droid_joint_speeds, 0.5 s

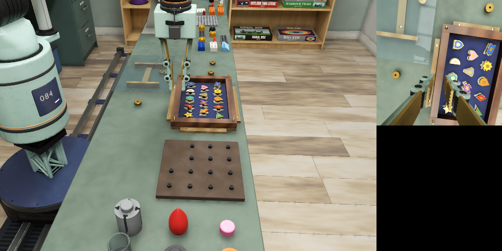R joints -7 32 120 0 28 76, 664 80 81, 0 0 -100, 93 37 0, 26. Torso joints 17. Base. Camera 1082 -745 589, -33 73 -60, 91 42 0

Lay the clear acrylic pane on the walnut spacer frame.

[0.00, -0.10, -0.03, 0.00, 0.13, 0.00, 0.79, 0.000, 0.000, 0.000, 0.000]
